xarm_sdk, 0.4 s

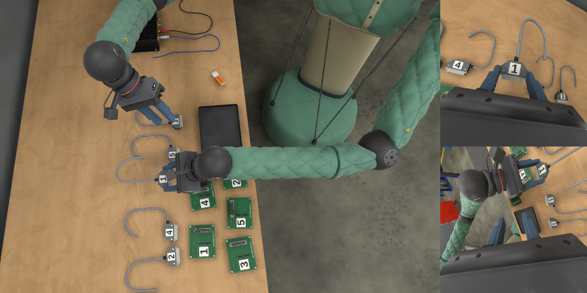R 807 -309 303, -2 56 -83, 34 -78 -53, 36. L 904 -270 116, 30 -60 -74, -83 -55 12, 54. Camera 1081 10 1099, -32 -18 -93, -48 88 -1
right.set_servo_cartesian([807.4, -309.5, 303.4, -147.6, -10.2, 17.5])
right.set_gripper_position(278)
left.set_servo_cartesian([904.2, -269.6, 115.7, 170.8, -41.5, -50.1])
left.set_gripper_position(419)

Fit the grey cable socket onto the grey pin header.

right.set_servo_cartesian([845.4, -283.9, 292.9, -140.2, 4.5, 14.3])
right.set_gripper_position(282)
left.set_servo_cartesian([873.1, -233.7, 145.7, 162.7, -52.1, -57.2])
left.set_gripper_position(309)
